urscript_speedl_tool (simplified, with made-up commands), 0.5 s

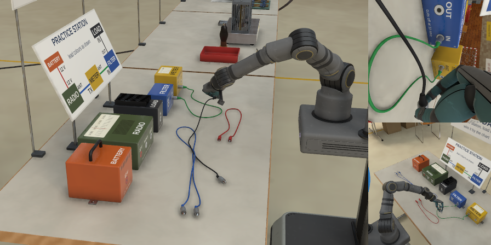R 131 750 1942, 39 69 61, -84 0 54, 3, tips 13 28 104, 13 50 105, 6 38 53. Base. Camera 821, 0 41 91, 100 -1 0

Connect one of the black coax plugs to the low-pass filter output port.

speedl(in_tool([0.029, 0.035, -0.019, -0.49, 0.02, -0.47]), a=5)
rq_move(255)
set_thumb([0.000, 0.000, 0.000])
set_index([0.000, 0.000, 0.000])
set_middle([0.000, 0.000, 0.000])
set_base([0.000, 0.000, 0.000])
